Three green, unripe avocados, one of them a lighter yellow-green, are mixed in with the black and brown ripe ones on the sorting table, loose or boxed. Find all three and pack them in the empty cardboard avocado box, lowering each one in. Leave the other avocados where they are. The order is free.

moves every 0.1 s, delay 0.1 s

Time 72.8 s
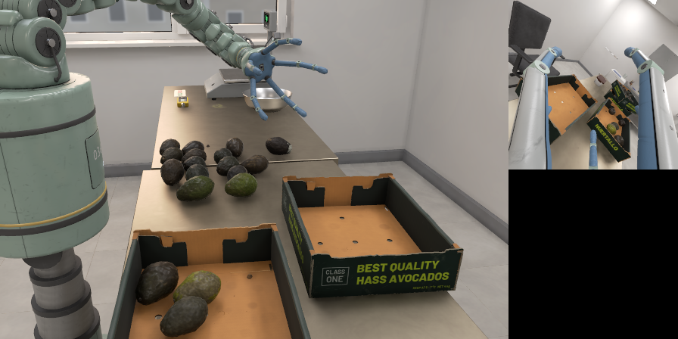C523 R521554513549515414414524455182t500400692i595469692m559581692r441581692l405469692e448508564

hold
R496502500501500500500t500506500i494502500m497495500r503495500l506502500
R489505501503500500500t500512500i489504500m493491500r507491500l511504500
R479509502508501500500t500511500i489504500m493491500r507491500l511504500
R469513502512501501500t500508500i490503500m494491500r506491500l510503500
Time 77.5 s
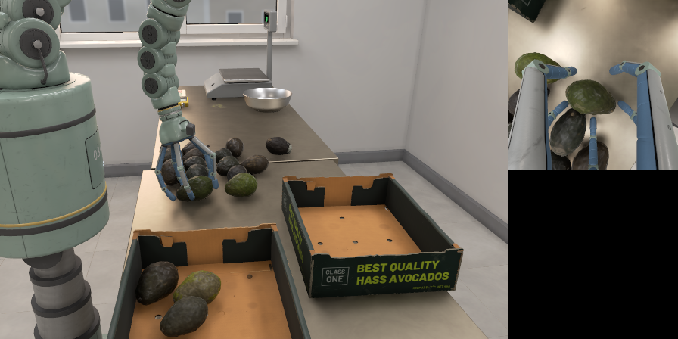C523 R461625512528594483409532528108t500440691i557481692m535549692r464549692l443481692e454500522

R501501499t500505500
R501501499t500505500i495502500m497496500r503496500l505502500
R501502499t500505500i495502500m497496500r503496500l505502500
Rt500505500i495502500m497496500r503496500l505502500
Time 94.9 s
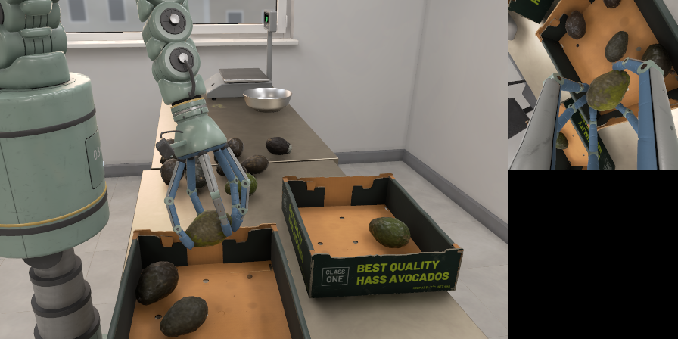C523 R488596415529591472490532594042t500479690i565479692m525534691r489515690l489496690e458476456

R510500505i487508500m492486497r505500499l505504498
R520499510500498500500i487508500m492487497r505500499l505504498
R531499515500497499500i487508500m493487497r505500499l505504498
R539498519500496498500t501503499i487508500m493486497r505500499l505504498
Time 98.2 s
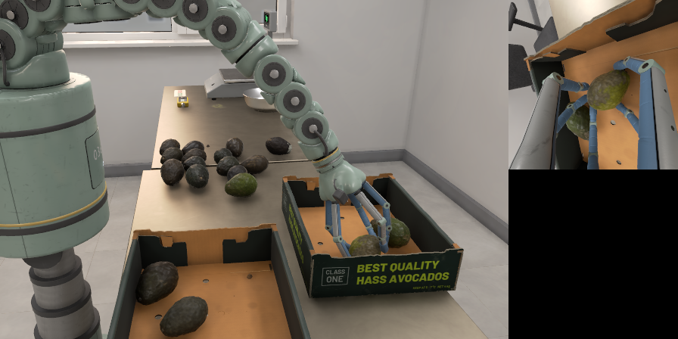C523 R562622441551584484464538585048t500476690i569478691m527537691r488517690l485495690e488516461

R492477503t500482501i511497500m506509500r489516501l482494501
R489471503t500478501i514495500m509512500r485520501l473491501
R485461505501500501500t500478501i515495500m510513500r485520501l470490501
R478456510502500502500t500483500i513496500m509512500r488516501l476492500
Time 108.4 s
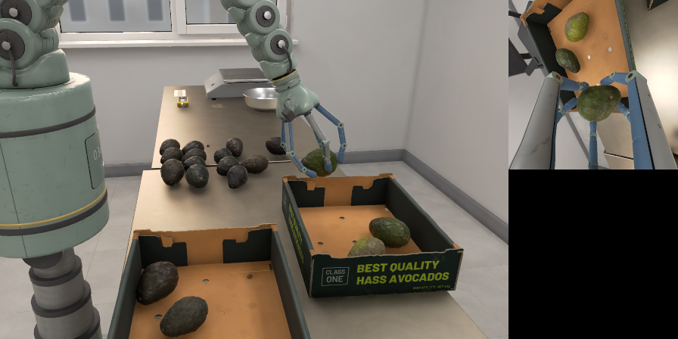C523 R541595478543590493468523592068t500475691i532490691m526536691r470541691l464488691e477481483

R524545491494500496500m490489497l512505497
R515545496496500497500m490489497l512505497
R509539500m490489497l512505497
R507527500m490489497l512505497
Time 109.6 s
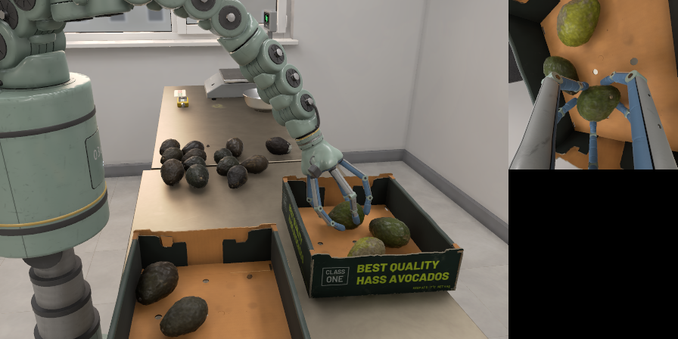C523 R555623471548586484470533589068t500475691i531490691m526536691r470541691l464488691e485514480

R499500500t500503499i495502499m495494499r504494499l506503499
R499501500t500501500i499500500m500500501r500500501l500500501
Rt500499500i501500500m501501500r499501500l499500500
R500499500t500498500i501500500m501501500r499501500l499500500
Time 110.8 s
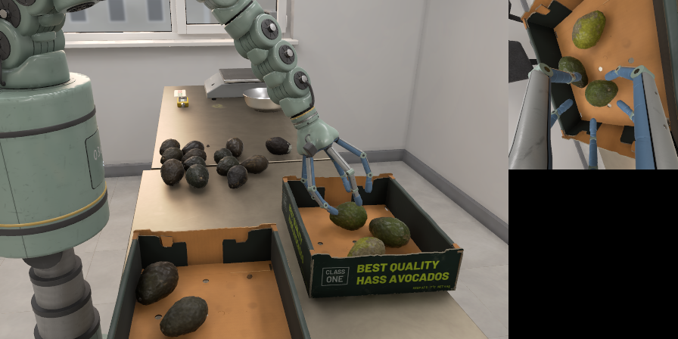C523 R552609472548586484470533589100t500453691i545485691m534546692r463551691l452484692e482499485

R476455505i501500500m498497500r503496500
R469459505m497496500r503496500l501500500
R465466505m497496500r503496500
R464474503r503496500
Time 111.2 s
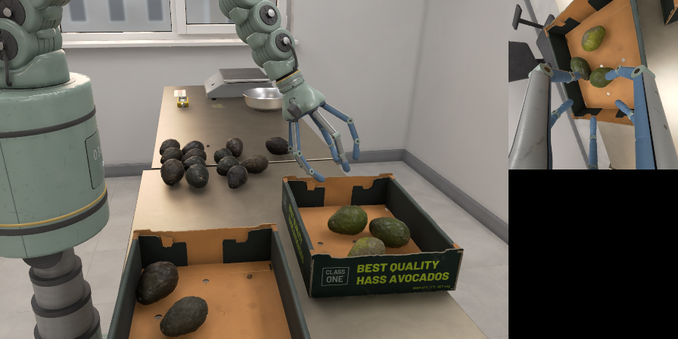C523 R542590474549586484470533589094t500451692i546485691m531543692r466547691l453485692e474479490

R469483503
R478490502m499499500r503497500
R488495501r503496500
hold
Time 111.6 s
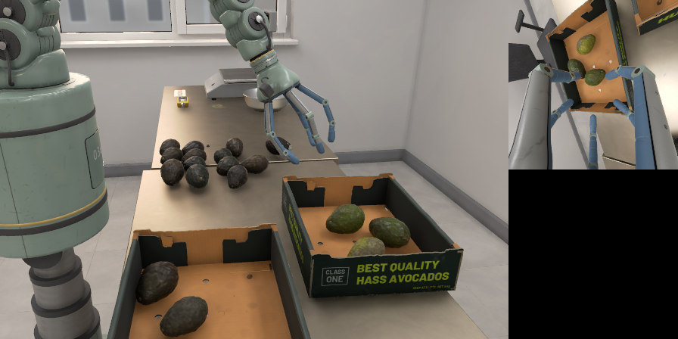C523 R530581475549586484470534589089t500451692i546485691m529540692r469543691l453485692e464469494

hold
Rr501499500
hold
hold
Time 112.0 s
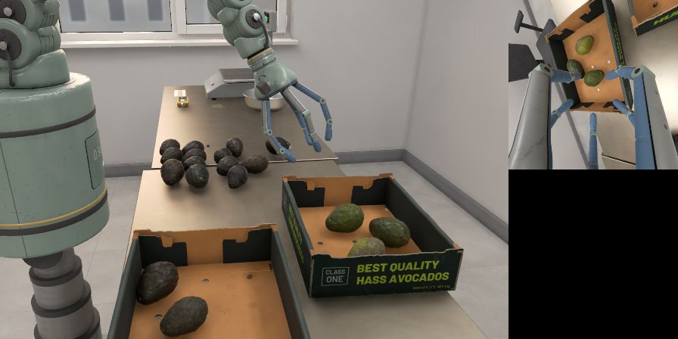C523 R528581475548586484470533589086t500451692i546485691m529540692r471540691l453485692e463468494

hold
hold
hold
hold
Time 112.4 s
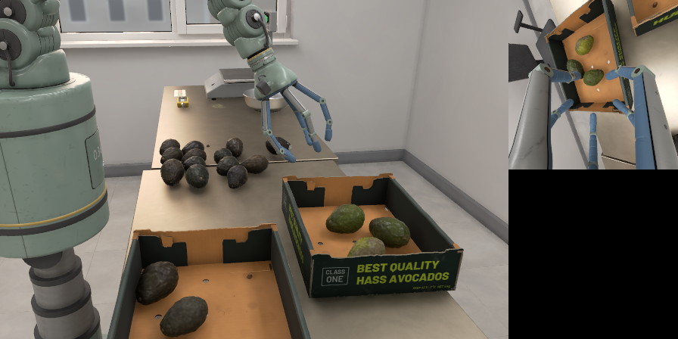C523 R528581475548586484470533589086t500451692i546485691m529540692r471540691l453485692e463469494

hold
hold
hold
hold
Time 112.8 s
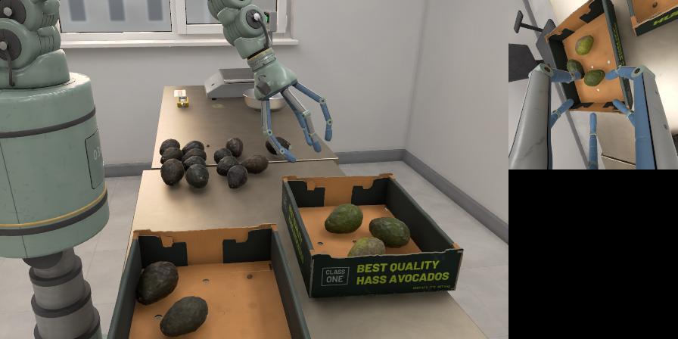C523 R528581475548586484470533589086t500451692i546485691m529540692r471540691l453485692e463469494

hold
hold
hold
hold
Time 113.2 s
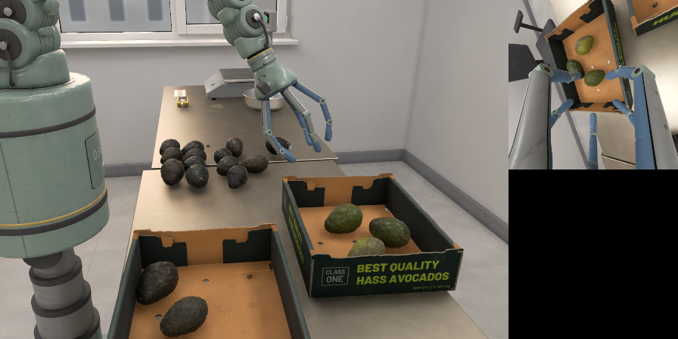C523 R528581475548586484470533589086t500451692i546485691m529540692r471540691l453485692e463469494

hold
hold
hold
hold
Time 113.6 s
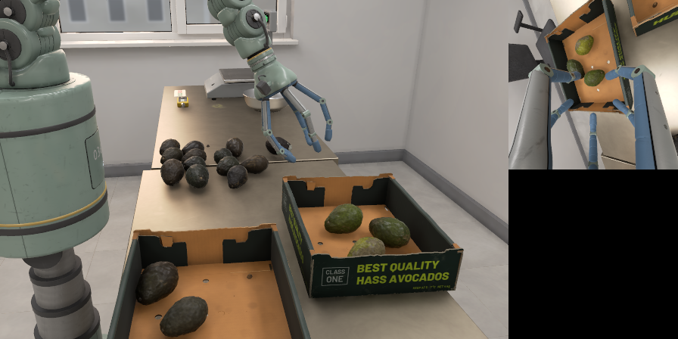C523 R528581475548586484470533589086t500451692i546485691m529540692r471540691l453485692e463469494

done
